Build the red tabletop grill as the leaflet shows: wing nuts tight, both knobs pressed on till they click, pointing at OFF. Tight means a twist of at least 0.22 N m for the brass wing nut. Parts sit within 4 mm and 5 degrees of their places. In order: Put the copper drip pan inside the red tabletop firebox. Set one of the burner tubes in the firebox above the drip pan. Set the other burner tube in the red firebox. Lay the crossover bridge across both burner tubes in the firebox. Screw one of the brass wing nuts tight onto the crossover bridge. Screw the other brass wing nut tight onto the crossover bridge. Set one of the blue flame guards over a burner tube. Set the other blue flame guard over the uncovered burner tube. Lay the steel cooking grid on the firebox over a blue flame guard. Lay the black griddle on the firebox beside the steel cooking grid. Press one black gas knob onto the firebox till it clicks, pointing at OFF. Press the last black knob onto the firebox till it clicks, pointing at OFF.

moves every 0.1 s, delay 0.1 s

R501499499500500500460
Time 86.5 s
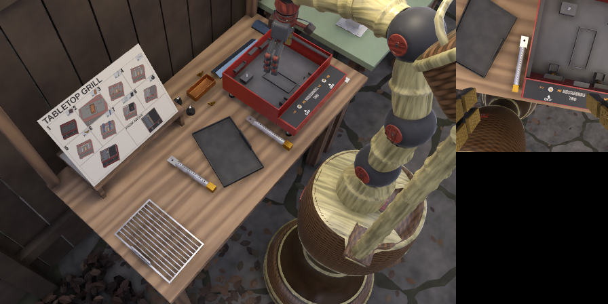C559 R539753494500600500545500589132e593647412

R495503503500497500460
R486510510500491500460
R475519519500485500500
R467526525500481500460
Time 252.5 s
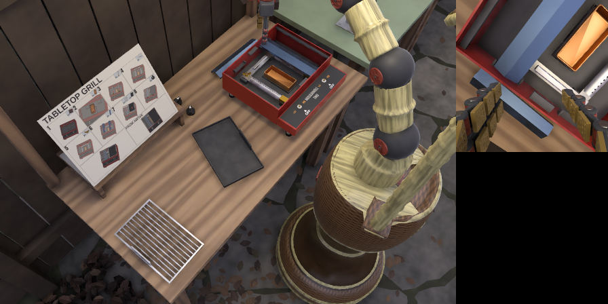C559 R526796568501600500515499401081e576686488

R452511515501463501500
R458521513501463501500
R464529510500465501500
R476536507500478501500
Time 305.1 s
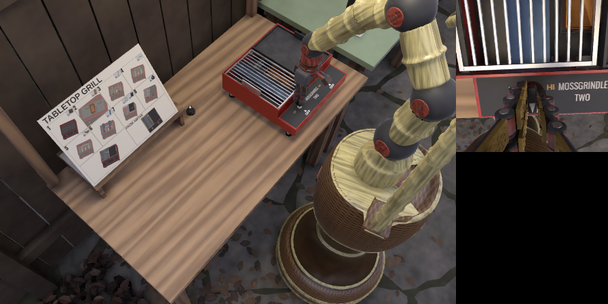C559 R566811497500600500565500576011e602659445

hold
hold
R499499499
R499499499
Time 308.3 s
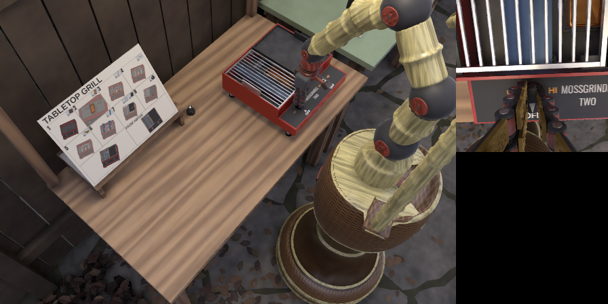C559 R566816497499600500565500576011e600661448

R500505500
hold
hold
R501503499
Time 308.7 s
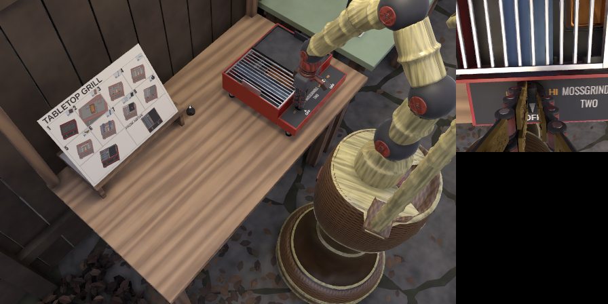C559 R566818497500600500565500576011e599662449

R501506500
R501509500
R501511500
R501512500
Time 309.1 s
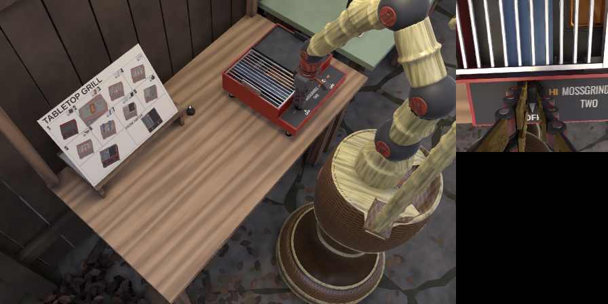C559 R566818497500600500565500576011e599662450

R501511500
R501507499
R501502499
R501499499
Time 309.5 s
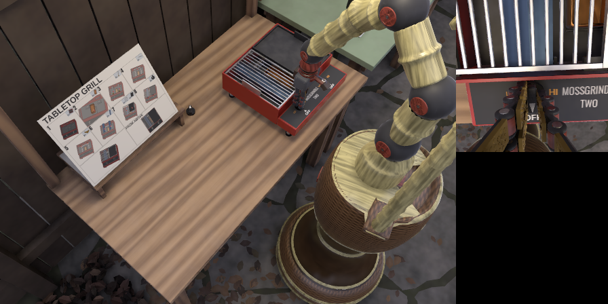C559 R566818497500600500565500576011e599662449

R501497500
hold
hold
R501498500
R501498500500500500515
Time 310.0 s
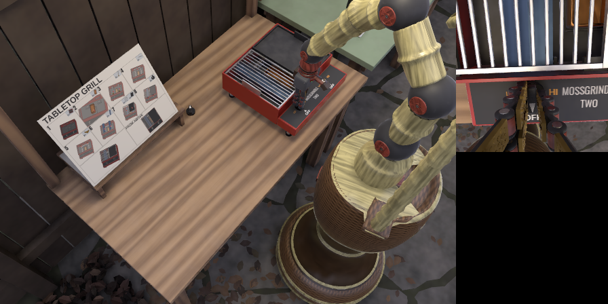C559 R566818497500600500565500576011e599662449

hold
hold
hold
hold
R501499499
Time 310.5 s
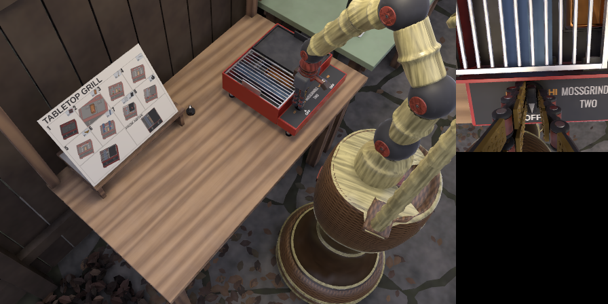C559 R566817497500600500565500576019e599662449

hold
hold
R500497498
R500487498
R501473499
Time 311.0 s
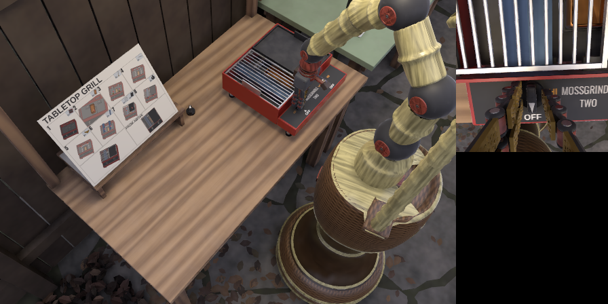C559 R566817497500600500565500576027e600662449

R501461499
R502458499
R501461499
R500468500
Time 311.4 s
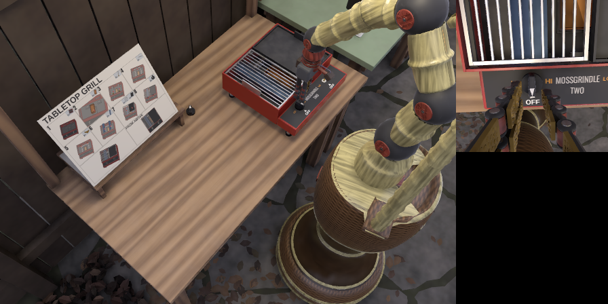C559 R566802497500600500565500576027e605656440

R500481500
hold
hold
hold
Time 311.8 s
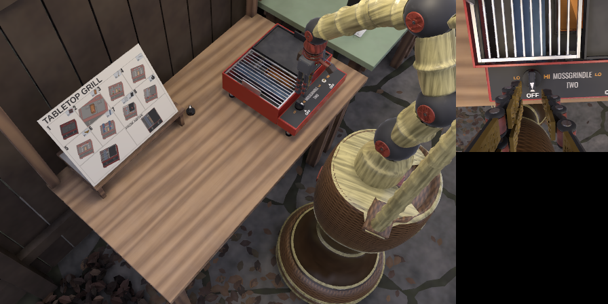C559 R566796497500600500565500576027e609654435

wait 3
R501498499
hold
hold
R501499499
hold
hold
R486498501500492500514
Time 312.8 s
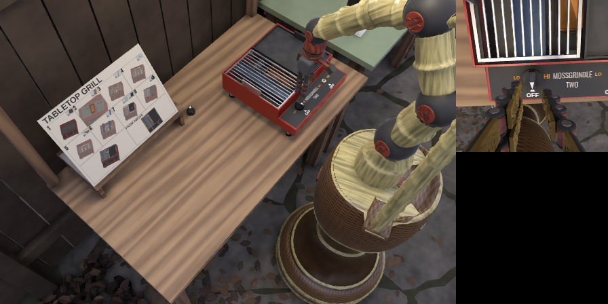C559 R566796497500600500565500576027e609654435

R469498504500483500500
R453499507500475500500
R447500508500471500500
R444499508500469501500
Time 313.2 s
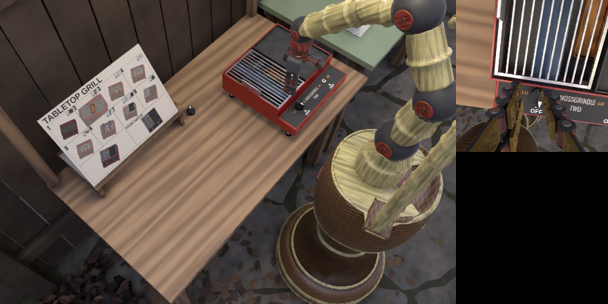C559 R550796499501600500538500592028e600656442

R444498508500469501500
R444498507500469501500
R443498508500468501500
R443498508500468501500
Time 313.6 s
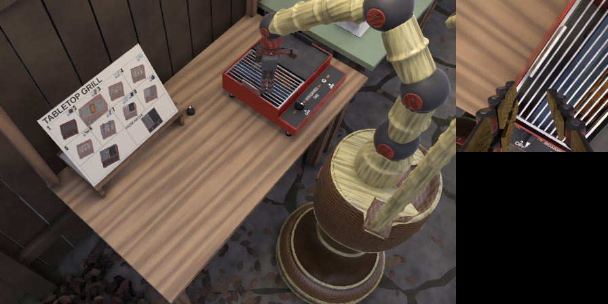C559 R526796503501600500495500600041e586661448

R444499508500468502500
R444501508500468502500
R445505508500468501500
R445511508500467501500
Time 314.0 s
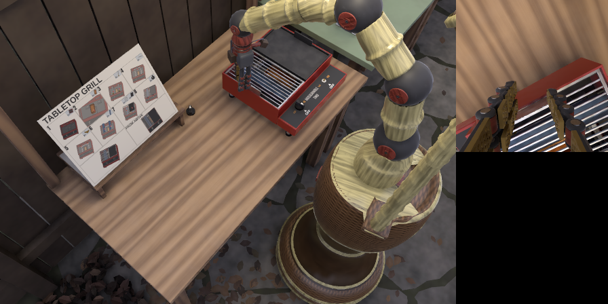C559 R503797506501600500452501588041e572669454

R446516508500467501500
R449522508500467502500
R452527507501467502500
R457533507501467502500
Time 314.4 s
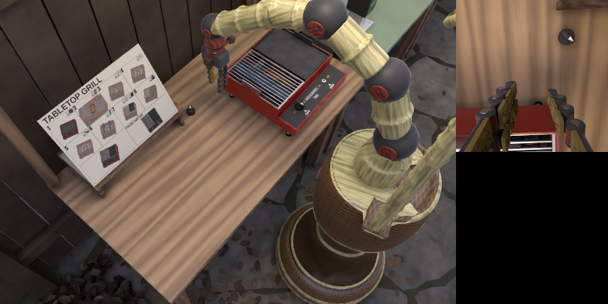C559 R484805509501600499421501561041e560678459

R459537506500468502500
R461540507500468501500
R462539506501469501500
R467534505501474502500
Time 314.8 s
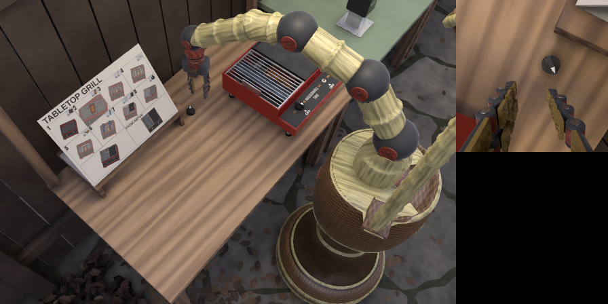C559 R466820512502600499402502519041e545695464

R475526504500480502500
R487513503500488502500
hold
hold
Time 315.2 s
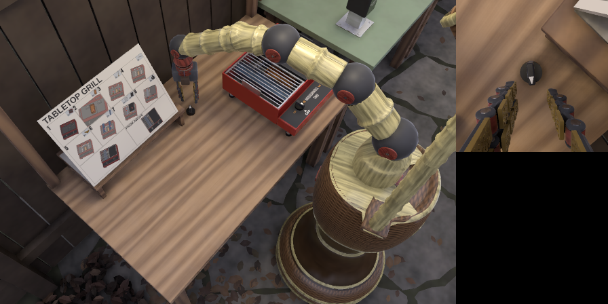C559 R457830513501600499400501495041e537709467

hold
hold
hold
hold
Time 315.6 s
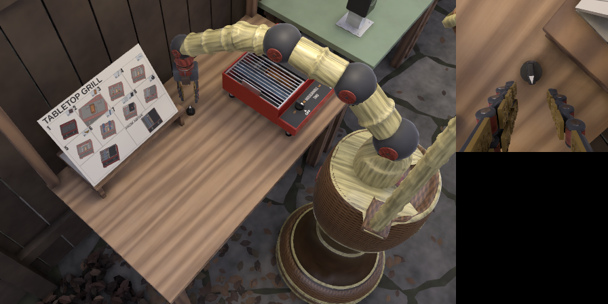C559 R457829513500600500400500495041e537708467

R501499501
hold
hold
R501498500
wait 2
R502506492500497500500
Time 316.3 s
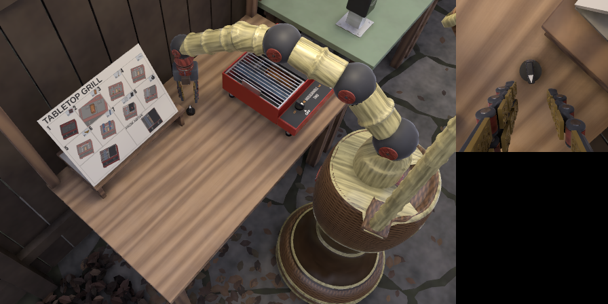C559 R457830513500600500400500495041e537709467

R502514484500495500500
R503520483500495500500
R502519489501497500500
R502518495
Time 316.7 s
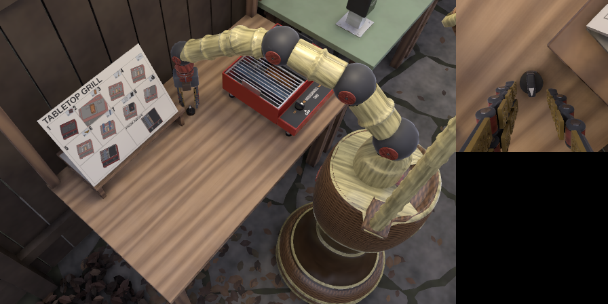C559 R457835509500600500401500490041e536710465

R502516498
R501510500
hold
R501498500
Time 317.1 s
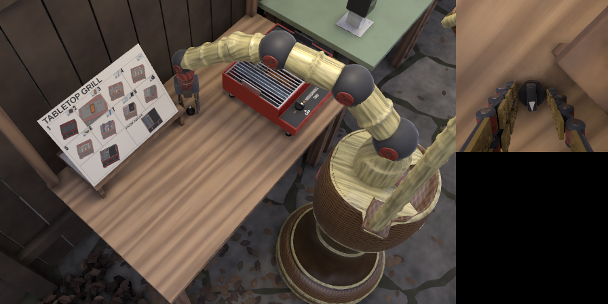C559 R457842507500600500401500489041e534713465

hold
hold
hold
R501498500500500500460
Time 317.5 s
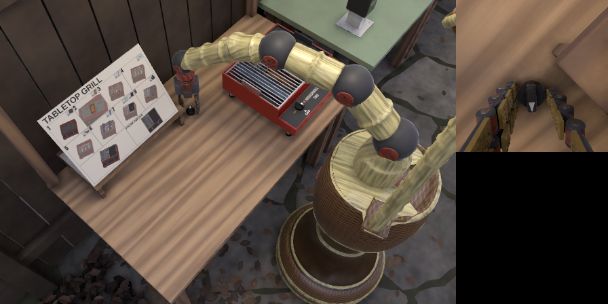C559 R457842507500600501401500489041e534713465

hold
hold
hold
hold
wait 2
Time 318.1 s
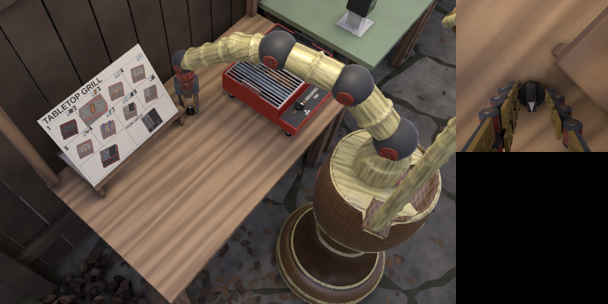C559 R457842507500600501401500489033e534713465

hold
hold
hold
hold
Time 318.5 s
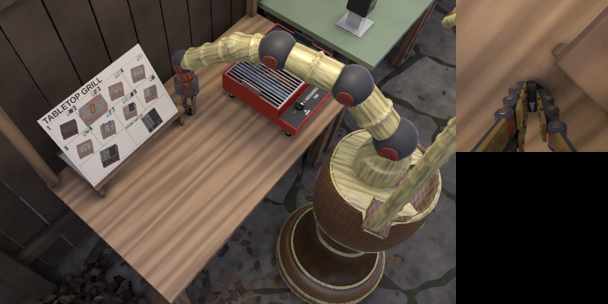C559 R457842507500600501401500489012e534713465

hold
hold
hold
R502498500
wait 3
R502482499
R502464499
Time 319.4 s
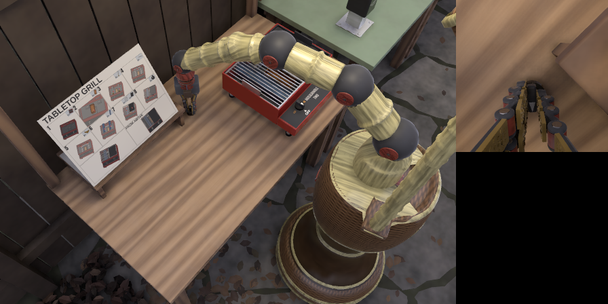C559 R458841507500600500401500489011e535712465

R502449500
R506448501499501500500
R515448503499506500500
R525451505499513500500
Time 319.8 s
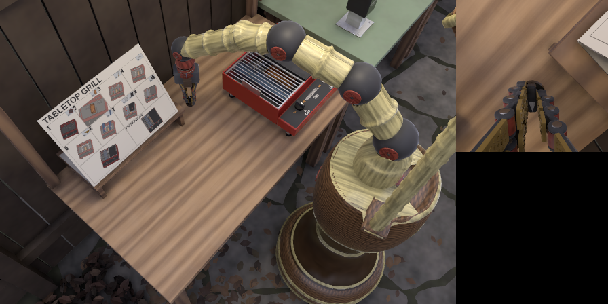C559 R460821508499600500400499492011e541699463

R537456506500521500500
R545462507499526499500
R550466508499528499500
R551469509499528499500
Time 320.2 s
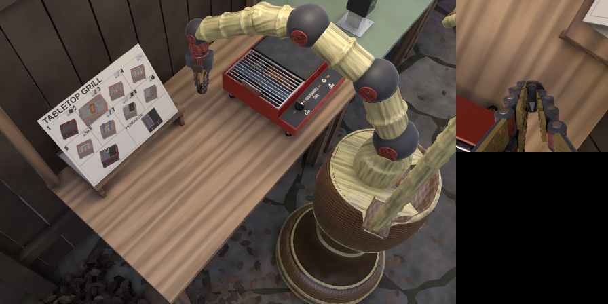C559 R474806510499600500402499520011e551687461

R553472509500529499500
R554476508499529499500
R556479509499529499500
R557484509499529499500
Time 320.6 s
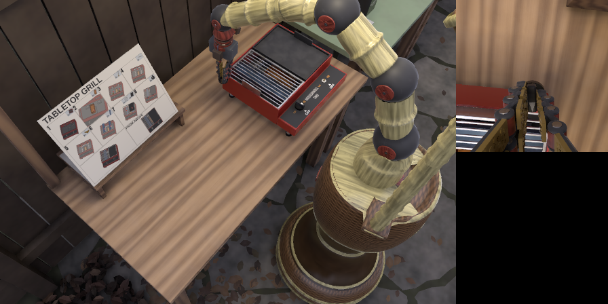C559 R495796513498600500417499556011e566674459

R559490509500530498500
R559494509500529498500
R559498509500529499500
R559502509500528499500
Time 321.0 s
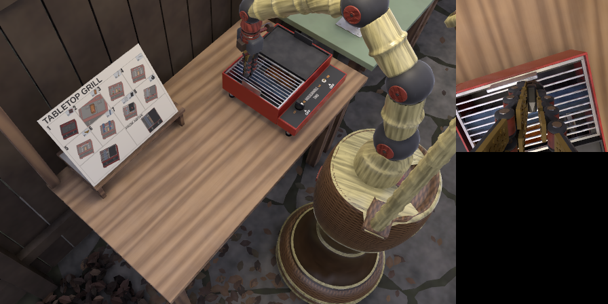C559 R518792517499600500446499584011e580665456

R560503509500528499500
R560503509500528499500
R559504509500528499500
R559504509500528499500
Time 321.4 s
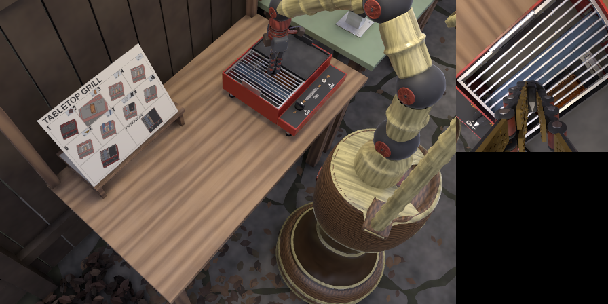C559 R542794521499600500483500599011e592661455

R559503509500528499500
R559503508500528499500
R559503508500528499500
R559503508500528499500
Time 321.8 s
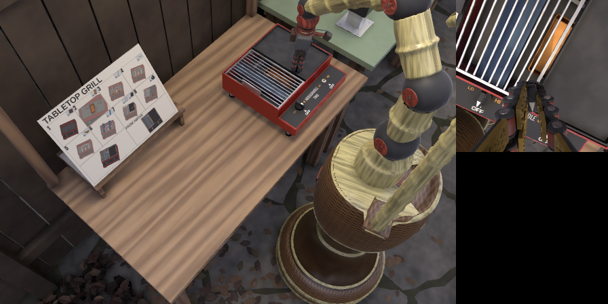C559 R568796525499600500527501596011e604659454

R559504509500528499500
R557505508500527499500
R547514506500522498500
R533523504501515498500
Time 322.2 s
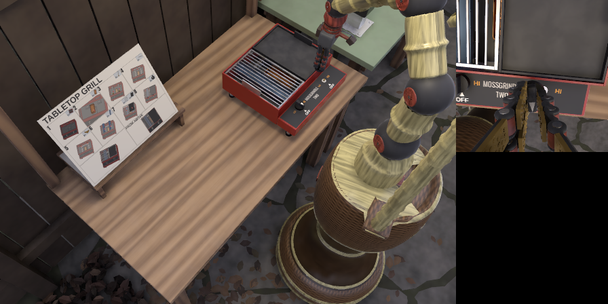C559 R590799528499600499559501581011e611659455

R516530502501508498500
R505530501
R501519499
R501506498
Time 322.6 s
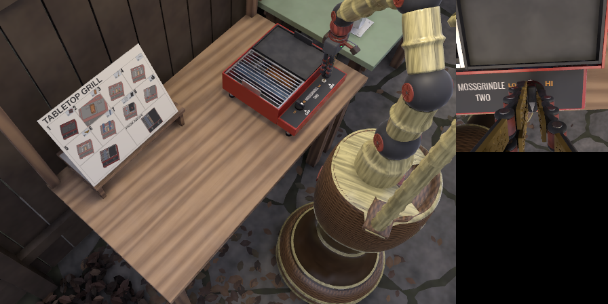C559 R594811529501600500565500576011e610663462

hold
hold
hold
R500499500
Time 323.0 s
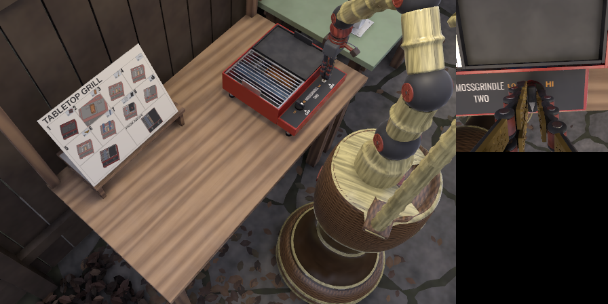C559 R594811529500600500565500576011e611663462

hold
R499499499
hold
hold
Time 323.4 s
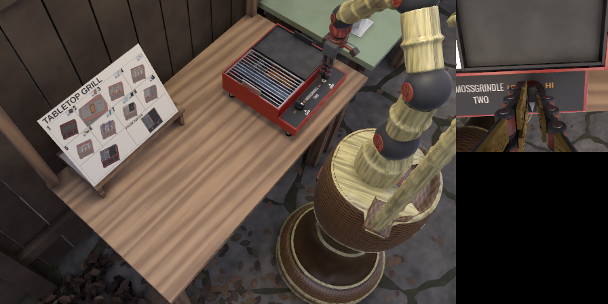C559 R594811529500600500565500576011e610663462

hold
R500504498
R500510497499500500500
R499511498
R500507499
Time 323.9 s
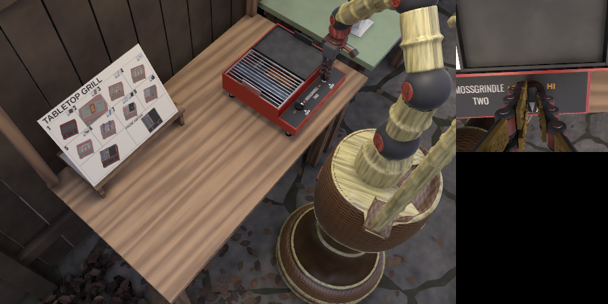C559 R594814529501600499565500576011e610665465

R501503500
hold
R500500499
hold
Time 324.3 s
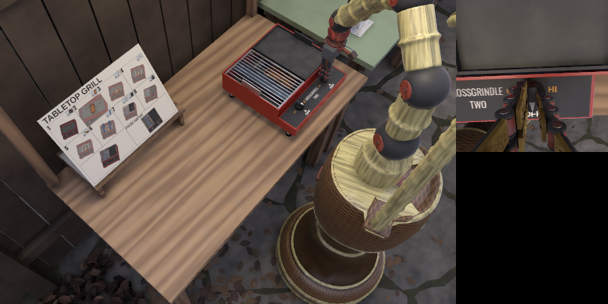C559 R593816529500600499565500576011e610665465

R499499499
R499498498
R500498497
R501498496
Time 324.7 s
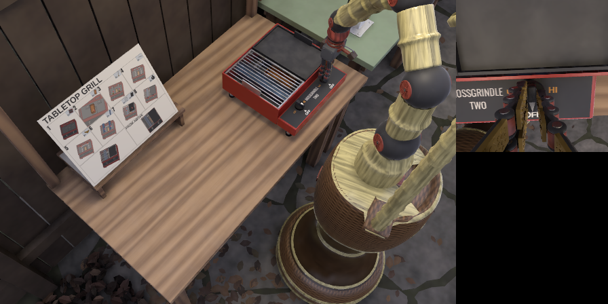C559 R593816529501600499565500576011e609666465

R502498497
R503498498
R502499500
R502499501500500500500
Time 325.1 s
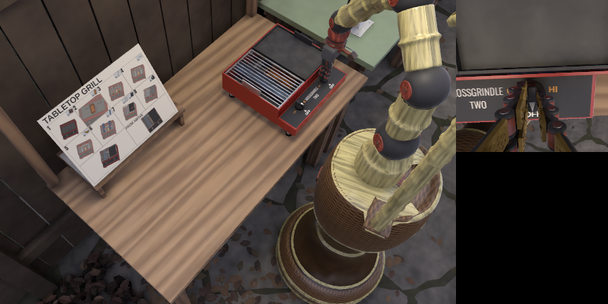C559 R593816529500600500565500576011e610665465

R500499501
R498498501
R497498499
R498498497
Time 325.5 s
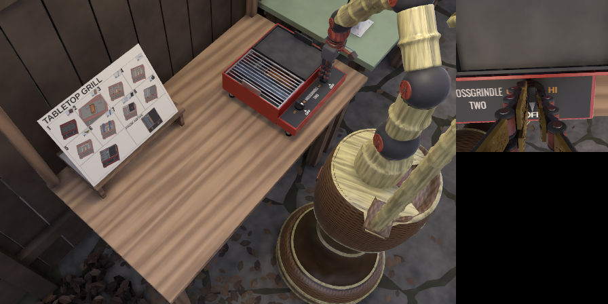C559 R593816529501600499565500576011e609666466

R499498496
R501498495
R503498496
R504499498
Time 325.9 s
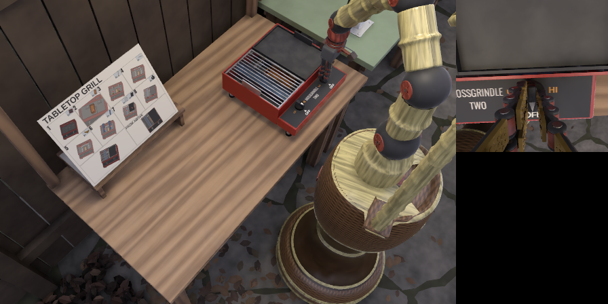C559 R593816529501600500565500576011e609665465

R502502499
R500506499
hold
hold
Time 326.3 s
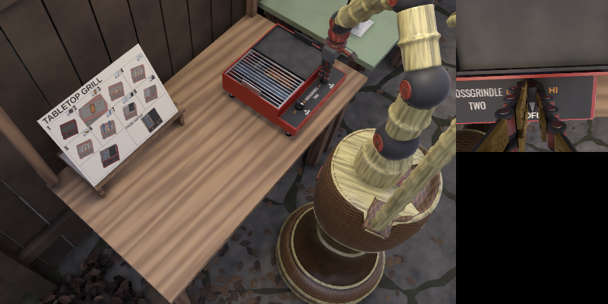C559 R593817529500600500565500576011e610666466

hold
R500503499
R500506499
R500509499
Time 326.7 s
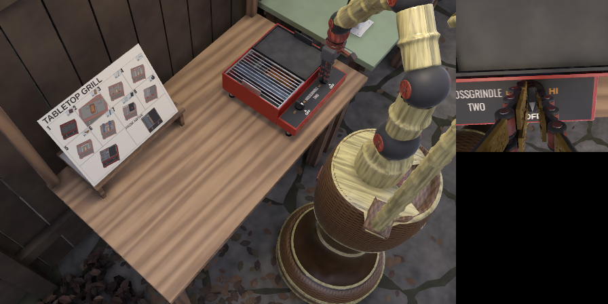C559 R593817529500600499565500576011e609666467

R500512499
hold
hold
R500507499
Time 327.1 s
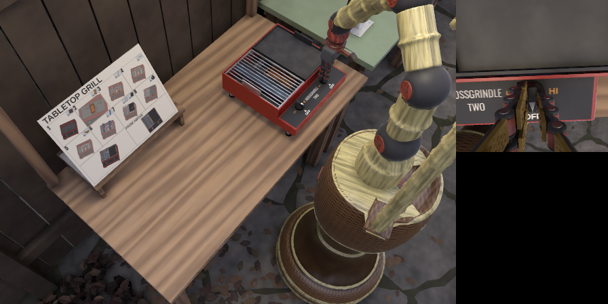C559 R593817529501600500565500576011e609667467

R500503499
R500500499
R500498499
R500497499
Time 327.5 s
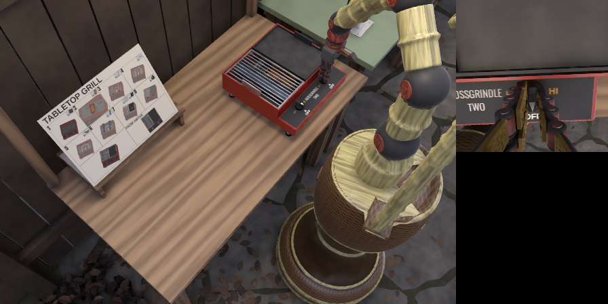C559 R593817529500600499565500576011e609666466

hold
hold
R500498499
R500499499500500500515
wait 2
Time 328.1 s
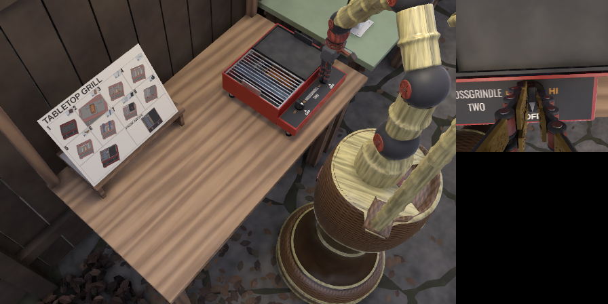C559 R593817529501600499565500576011e609666466

hold
hold
R501499498
R501497498500500500540
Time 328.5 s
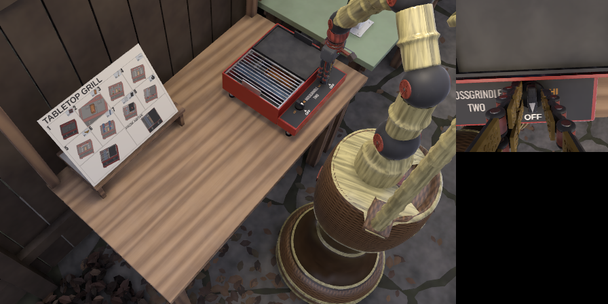C559 R593817529501600499565500576026e609666466

R501484498500500500540
R501469499500500500540
R501454499501500501540
R500448498500500501534
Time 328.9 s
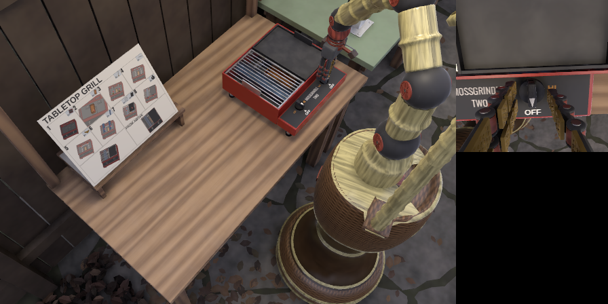C559 R593810529500600500565500576050e611661460

R500444499500500500500
R500446499
R500452500
R501462499
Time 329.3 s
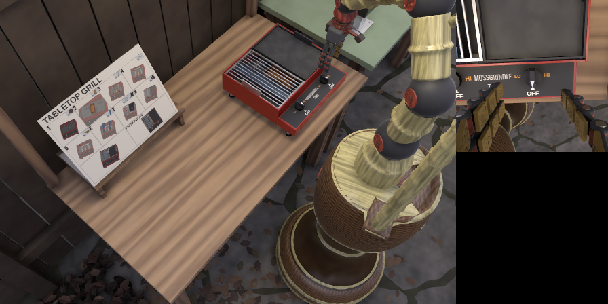C559 R593791529500600500565500576079e613656450

R501477499
hold
hold
hold
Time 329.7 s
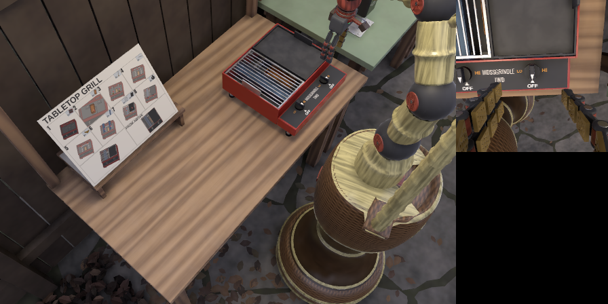C559 R593781529500600500565500576080e614653445

hold
hold
hold
R501498497
hold
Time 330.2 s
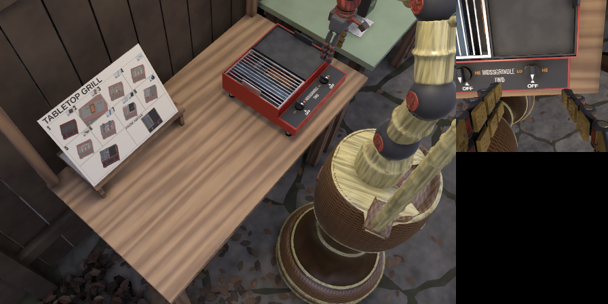C559 R593781529500600500565500576080e614653445

hold
hold
hold
hold
